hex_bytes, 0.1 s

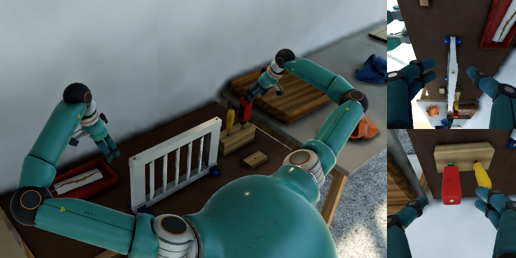R 304 917 1477, -29 90 32, -76 -1 -65, 75, tips 0 -47 145, 12 45 147, -12 45 147. L -214 838 995, 23 95 21, -65 -1 76, 48, tips 0 33 145, 12 -32 146, -12 -32 146. Base. Camera 1935, 3 60 80, 100 -6 0

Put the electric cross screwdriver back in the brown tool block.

80580773780080080065D8008008008008008008008008008008008008008008009D8800800800800800800800800800800800800
